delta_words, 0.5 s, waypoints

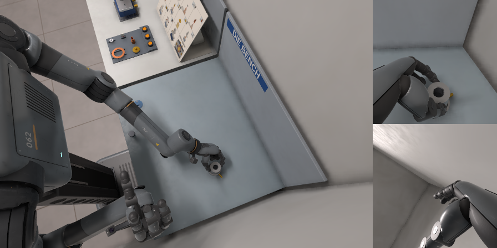R -109 401 11, -15 -70 70, 49 -66 -57, 96, tips 17 -13 122, 29 106 123, 6 107 125, -18 107 121. L 95 933 140, 22 79 -58, -88 -10 -47, 24, tips 17 -19 123, 26 -74 125, 6 -45 63, -14 -42 56. Camera 1772, -3 94 34, 100 3 0

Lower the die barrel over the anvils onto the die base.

R left 1 L down 6 close 15t506474493i498526492m500500500r500500500
